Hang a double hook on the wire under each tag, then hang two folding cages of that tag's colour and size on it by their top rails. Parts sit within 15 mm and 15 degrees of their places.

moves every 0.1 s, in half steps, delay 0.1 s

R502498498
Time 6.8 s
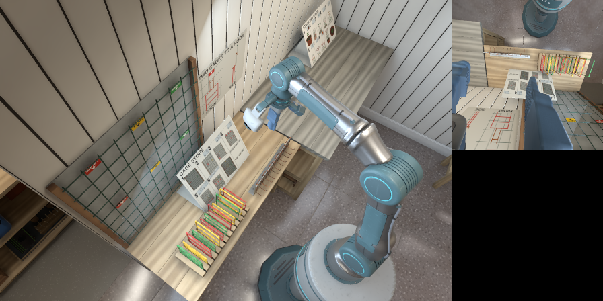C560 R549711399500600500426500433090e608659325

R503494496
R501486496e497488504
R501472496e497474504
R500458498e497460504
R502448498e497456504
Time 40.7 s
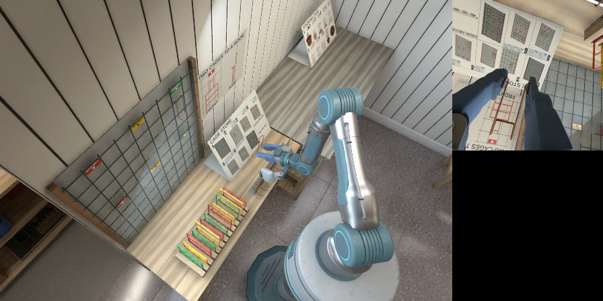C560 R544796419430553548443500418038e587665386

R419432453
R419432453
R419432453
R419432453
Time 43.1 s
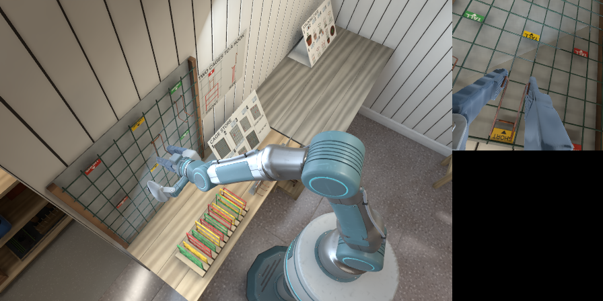C560 R448724373430553548444500417038e559625316

hold
R506496499500500500500
hold
hold
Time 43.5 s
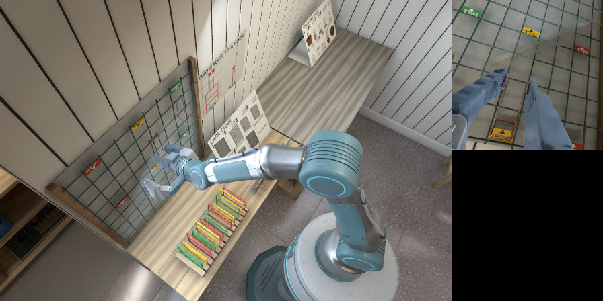C560 R448723373430553548444500417038e559625316

hold
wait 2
R506498501
R506498503
hold
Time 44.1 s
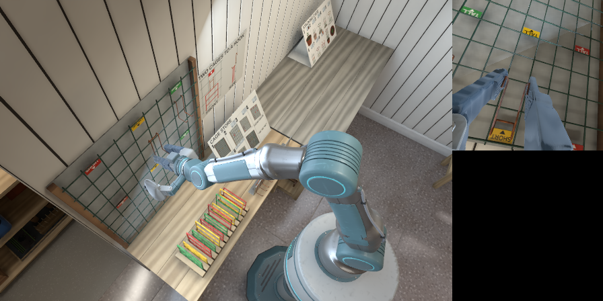C560 R448724373430553548444500417038e559625316

R504496501
hold
hold
R486496510498502498500
R470494521497502495500
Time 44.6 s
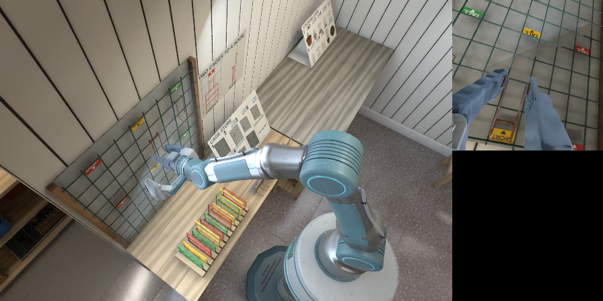C560 R447723374430553548443500418038e559626317

R461494525497500495500
R467494524496500497500
R474492520498500498500
R481494515498500498500
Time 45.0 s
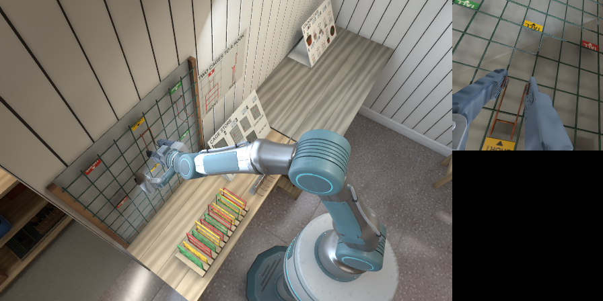C560 R440723379432557547443500418038e554629319

R486500508
R493508505
R500512502
R502514500
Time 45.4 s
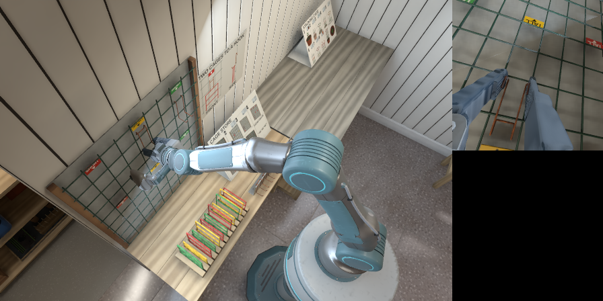C560 R437724380433557547443500418038e552631321

R504514499
R504516499
R504516499
R504516501
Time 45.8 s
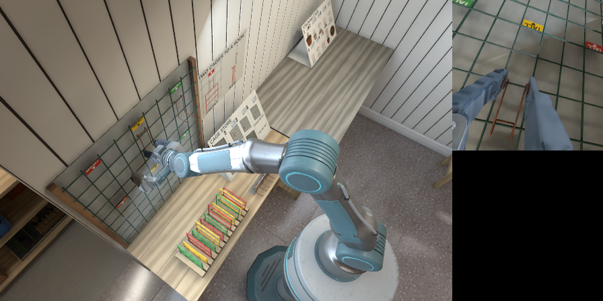C560 R437728380433557547443500418038e550632321

R504510501
hold
R502498498
hold
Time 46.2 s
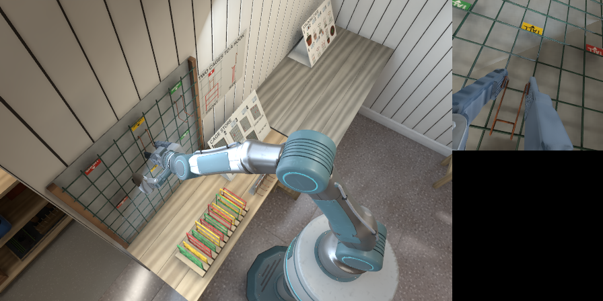C560 R437730380433557547443500418038e550632321

hold
R502498498500500500512
R501498496
hold
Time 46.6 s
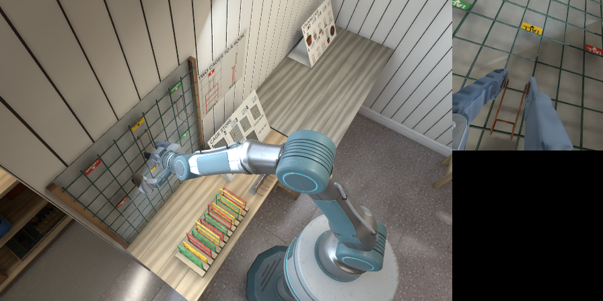C560 R437730380433557547443500418048e549633321

hold
hold
R527496485
R551496469
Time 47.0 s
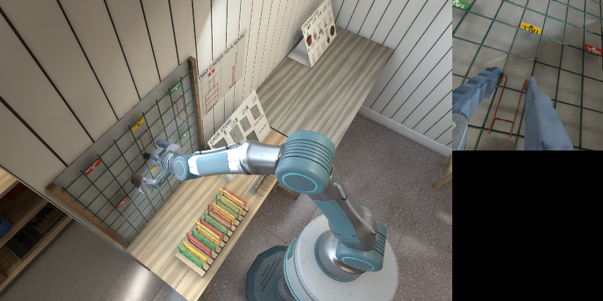C560 R438730379433557547443500418050e550632321

R572496454
R582502454
R587518471
R589538494
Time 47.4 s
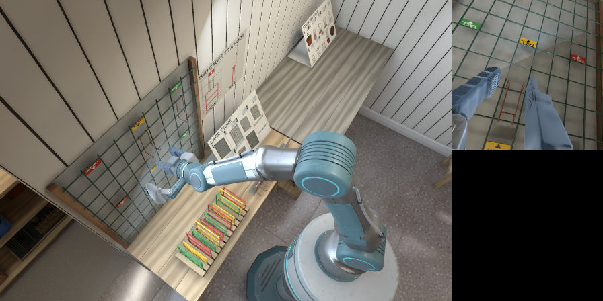C560 R453731370432557547443500418050e559625316

R588556518
R588566532500500500500
R588570539
R588570539
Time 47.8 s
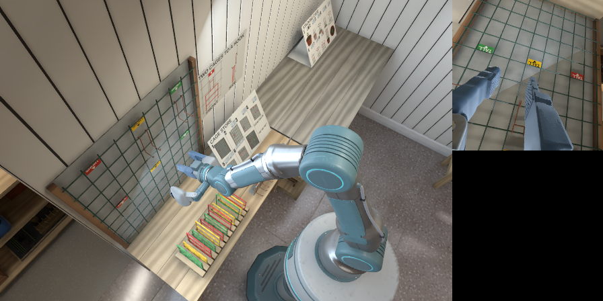C560 R470744375432557547443500418050e560626322

R589570537
R589570537
R588570539
R588568539502500502500
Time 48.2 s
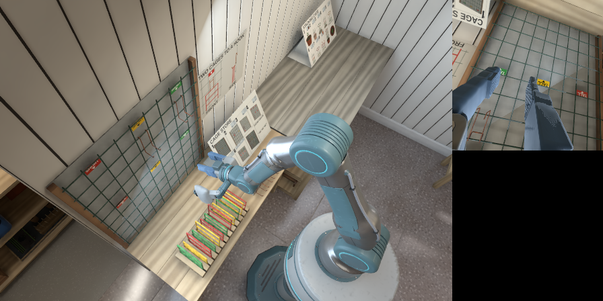C560 R488758383432557547443500418050e557632334

R586568538
R586570538
R586570538
R587570536500502500500
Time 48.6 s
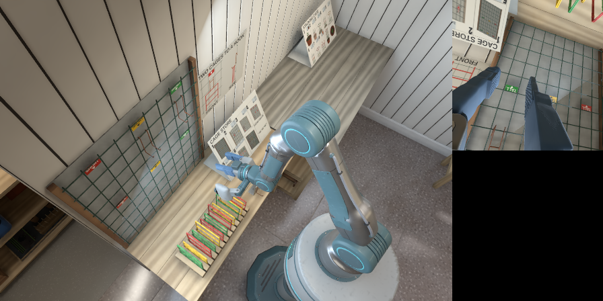C560 R505773391431556547444500417050e558643352

R587568536
R587568536
R586568538502500500500
R587570536
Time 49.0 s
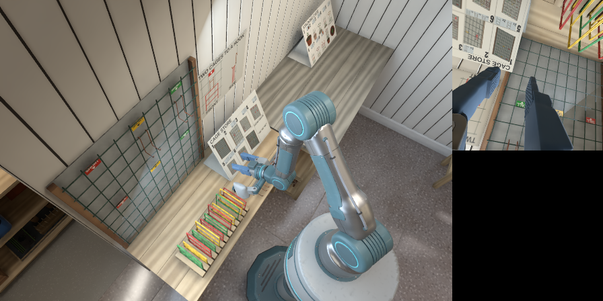C560 R522787399431555547444500417050e565657372

R585570536502502502500
R585568536
R585568536
R585568536
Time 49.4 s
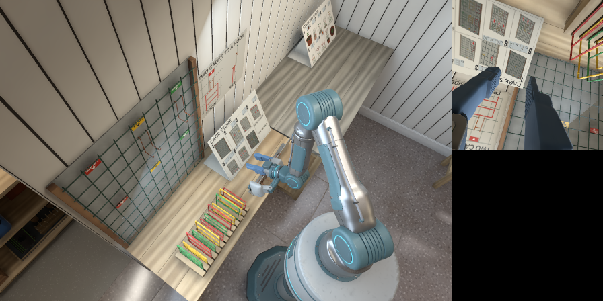C560 R539802407431554548443500418050e581673388

R585570536
R585570536500500500500
R587568536
R587568536
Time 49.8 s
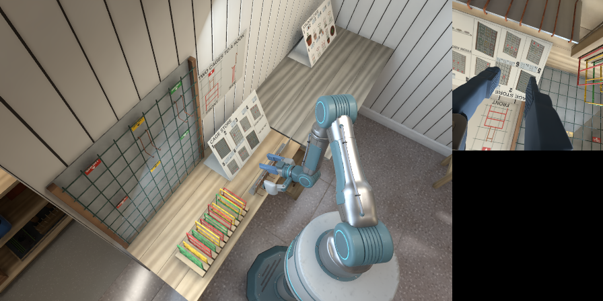C560 R557816415430554547444500417050e601688397

R585568534
R585568534502502500500
R585568536
R583570536
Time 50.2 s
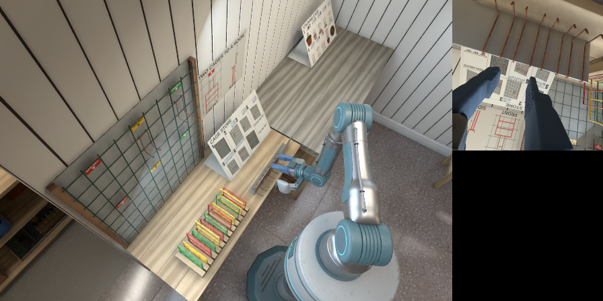C560 R574831423430553548443500418050e620702399

R569576531500500500500
R555582522
R532574512
R517556505
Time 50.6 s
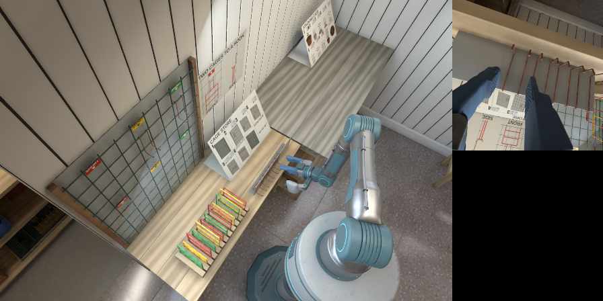C560 R586847428429552548444499417050e631718397

R504530499
hold
hold
hold
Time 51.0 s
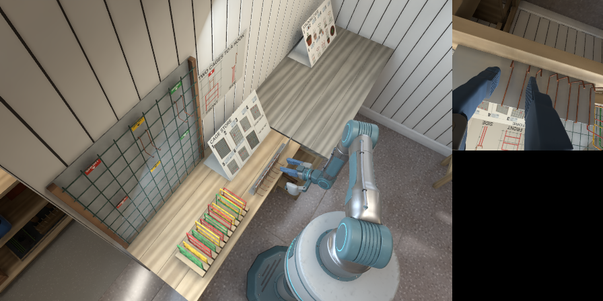C560 R586851428430553548443500418050e631722397

hold
hold
R497496495
hold
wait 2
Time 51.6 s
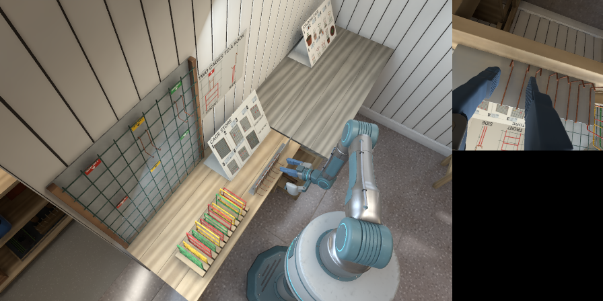C560 R586851428430553548443500418050e631722397

R487512506
R475526512
R469534515
R475530514
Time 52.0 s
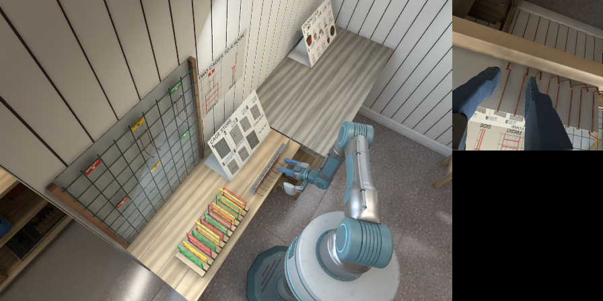C560 R582855430430553548443500418050e627726397

R482528511
R488524508500500500460
R495514507500500500460
R499504504500502500460
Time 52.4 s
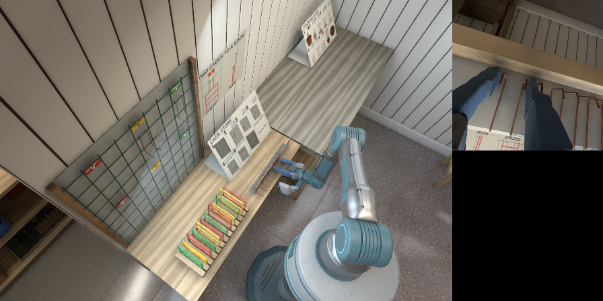C560 R579861432430553548444499417038e624732397

R504498503500502498462
hold
R500498498500500500500
hold
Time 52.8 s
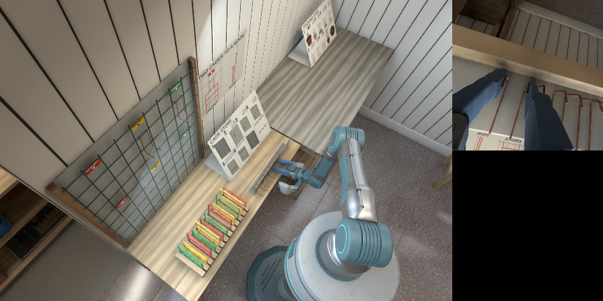C560 R579861433430553548443500418038e623732397

hold
R501478496
R501458496
R500442498
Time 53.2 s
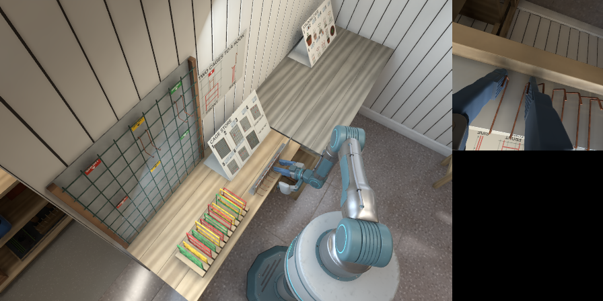C560 R579857433431553548443500418038e624728398

R500438498
R501422494
R498408487
R484398475
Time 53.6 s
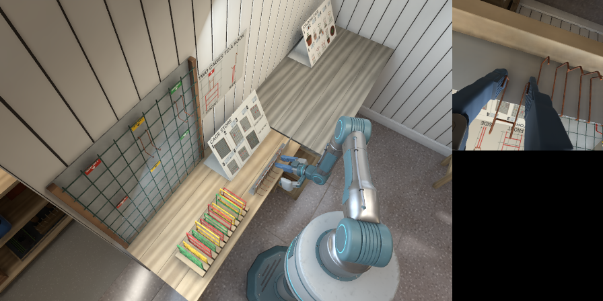C560 R579843432431553549443500418038e624713399

R466400465
R443412455
R428426450
R420436447
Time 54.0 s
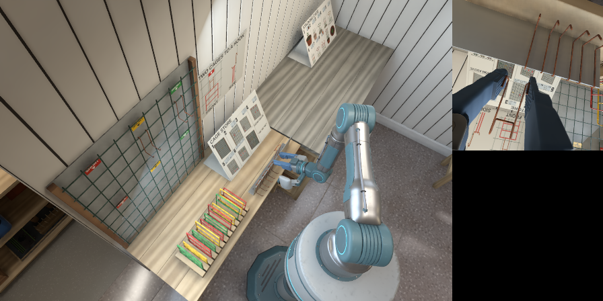C560 R569825424431554549443500418038e614696398

R419438444
R419438442
R419438444
R419440444
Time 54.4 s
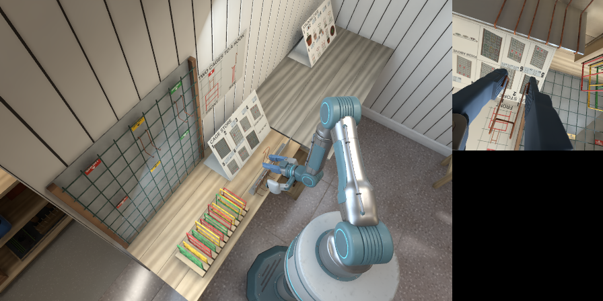C560 R553813413431553549443500418038e596685395

R419440444
R419440444
R419440444
R419438444
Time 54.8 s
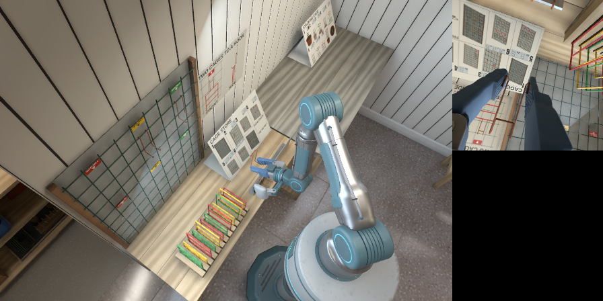C560 R536802403431553548443500418038e576674387

R419438442
R419440444
R419440444
R419440444
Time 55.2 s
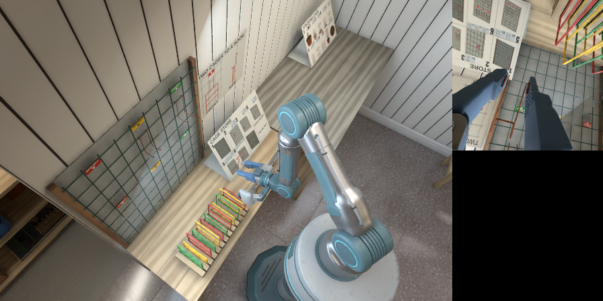C560 R520790392430553548443500418038e558662371

R419440442
R419440444
R419438444502498500500
R419438444
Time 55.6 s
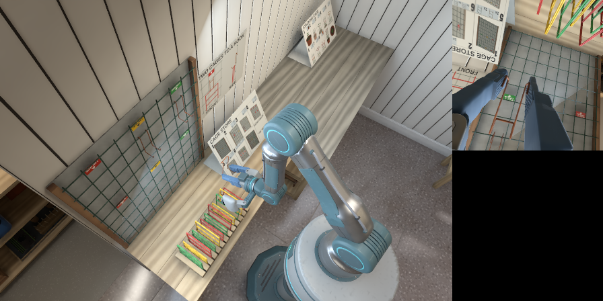C560 R503778381430553548443500418038e547649350

R419438444
R418440446
R420440447
R421440445
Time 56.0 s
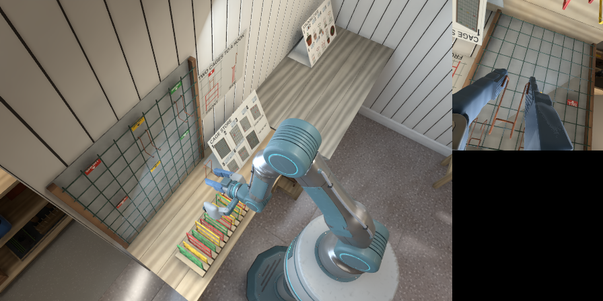C560 R486766370430553549443500418038e546639331

R421438445
R421438445
R420440447
R420440447
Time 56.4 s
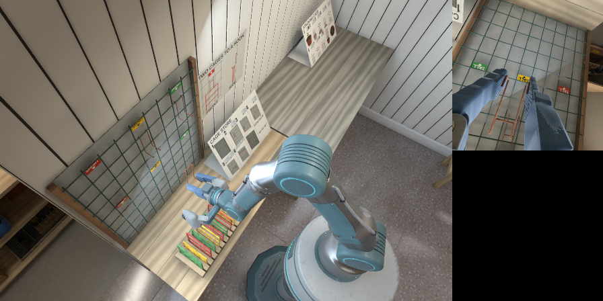C560 R470755359430553549443500418038e548632317

R420440449
R420438447
R420438447
R420438447
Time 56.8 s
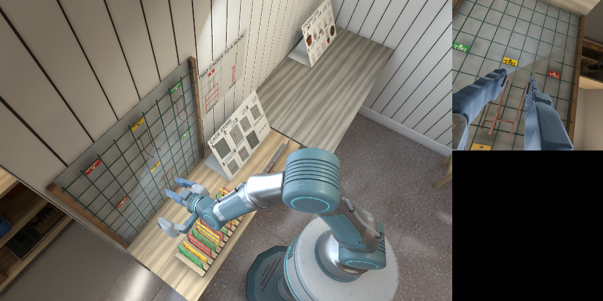C560 R453743348430553548443500418038e550629308

R422440447
R422438447
R422440449
R421444457
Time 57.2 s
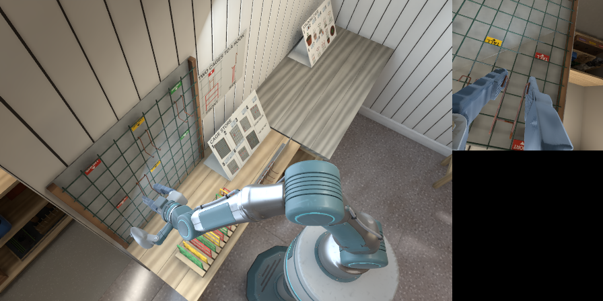C560 R436731337430553548443500418038e549630301

R420450469
R433464488
R451476503
R476488508
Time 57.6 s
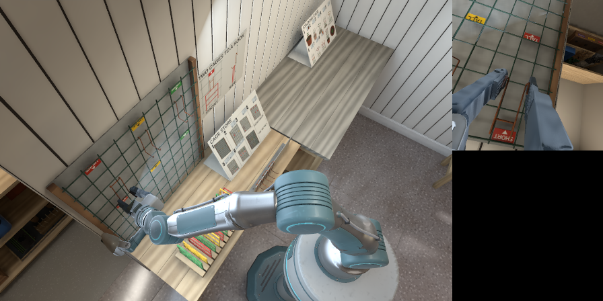C560 R422724333430553548443500418038e544633300

hold
R504496501500500500500
hold
R504498501
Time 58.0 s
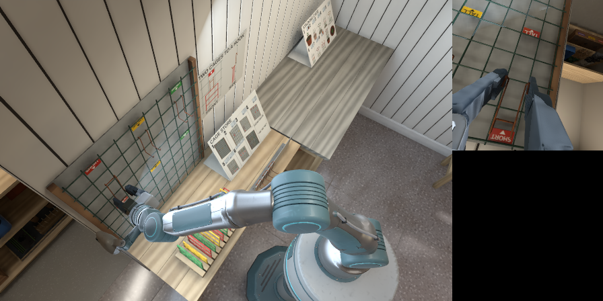C560 R420723334430553548444500417038e544634300

hold
hold
hold
R508498503
hold
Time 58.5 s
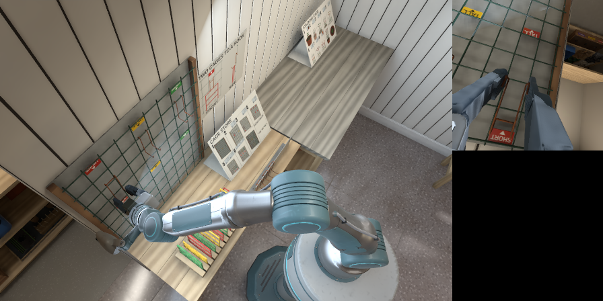C560 R421724334430553548443500418038e544634300

R508496503
hold
hold
hold
R490496508498500498500
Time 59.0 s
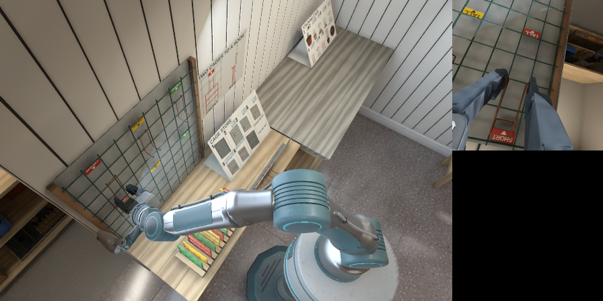C560 R421724334430553548443500418038e544633300

R476494518
R465492522497500495500
R468492520497500495500
R470490519
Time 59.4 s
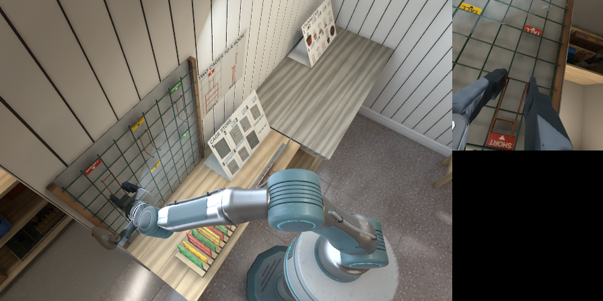C560 R415723338432555547443500418038e540637302

R476494518498500498500
R483502513
R493512507
R500518502500500500500
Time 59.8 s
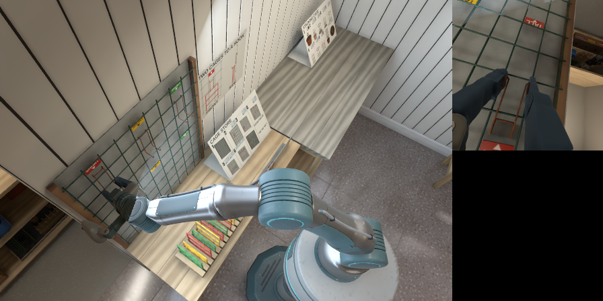C560 R411724341433558547443501418038e537640303

R504520501
R504522501
R504522501
R504514501
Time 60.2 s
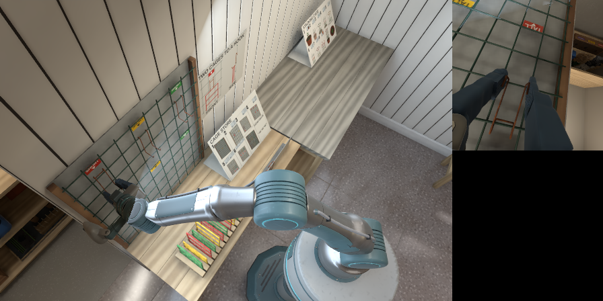C560 R410728341433557547443501418038e535642304

hold
hold
hold
hold
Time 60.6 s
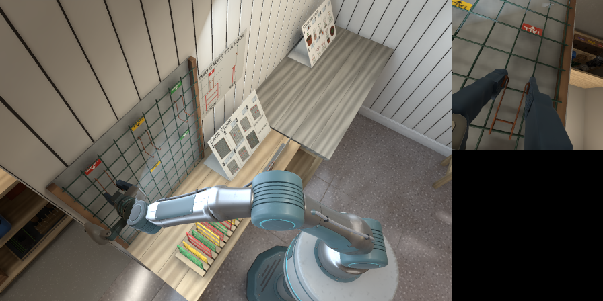C560 R410730341433557547443501418038e535642304

R502496498500500500512
R501496496
hold
hold
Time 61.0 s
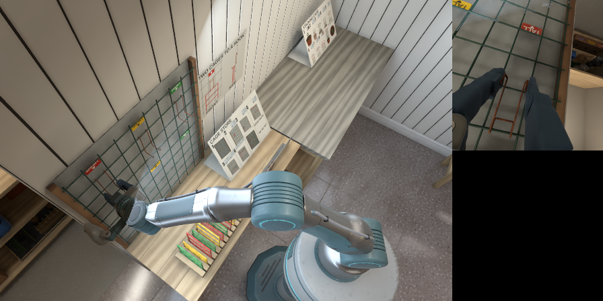C560 R410729340433557547443501418050e535642303

hold
hold
R527498487
R550498471
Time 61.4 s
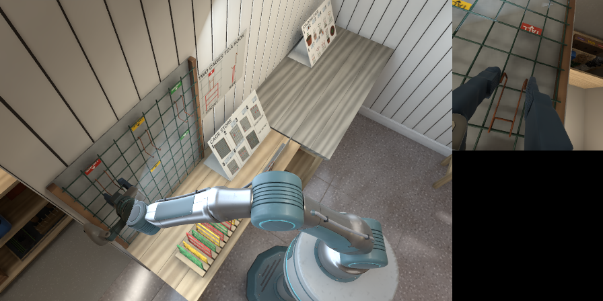C560 R411730340433558547443501418050e535641303

R572496454
R582498454
R588516474
R591534501
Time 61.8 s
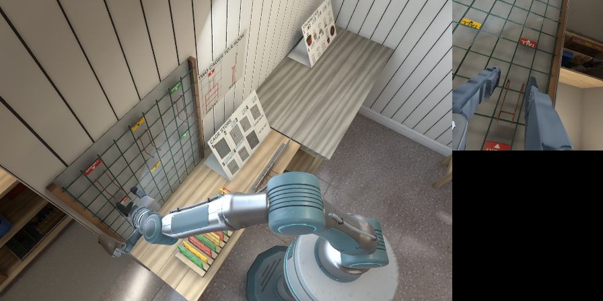C560 R426730331433557547443501418050e544633299

R590550529500500500500
R586554542
R587560549
R589560549500502502500
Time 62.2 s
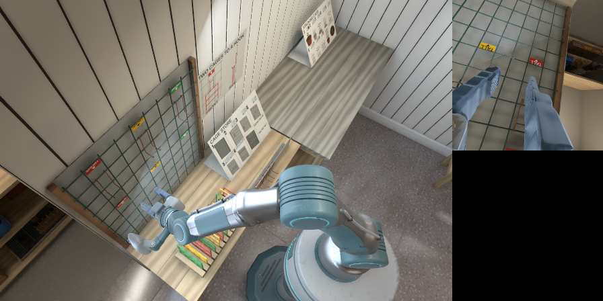C560 R443742338432557547444501417050e547631303

R591560549
R589560549
R588562551
R588562551
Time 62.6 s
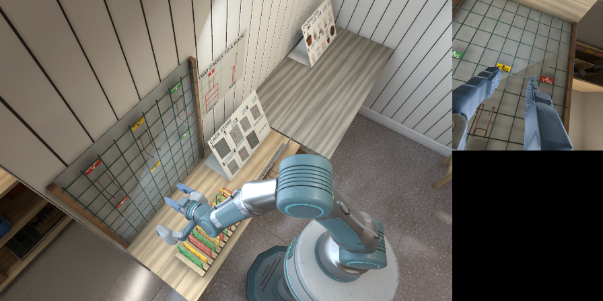C560 R460754348432556547443500418050e546633309

R588562551502500500500
R589560549
R591562549
R591560549
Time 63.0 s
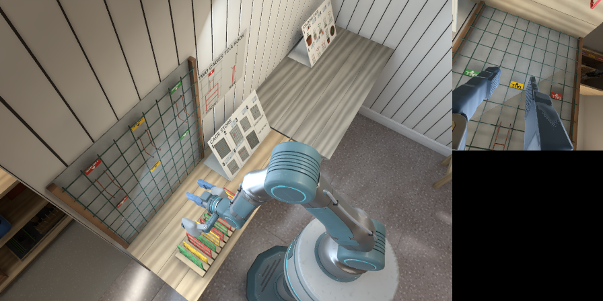C560 R478767358432556547444500417050e542638320

R588562551
R588562551
R588562551500502502500
R589560549
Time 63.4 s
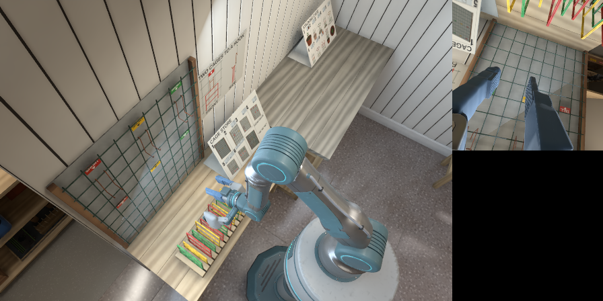C560 R495780368432556547443500418050e538649338

R589560549502500502500
R589562549
R589562549
R587562549
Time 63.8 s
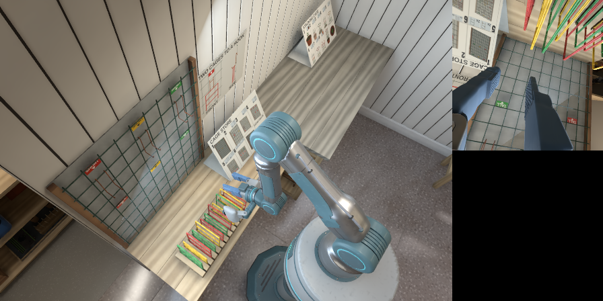C560 R513793378431555547443500418050e543665361

R587560547
R587560547
R587560549
R587562547
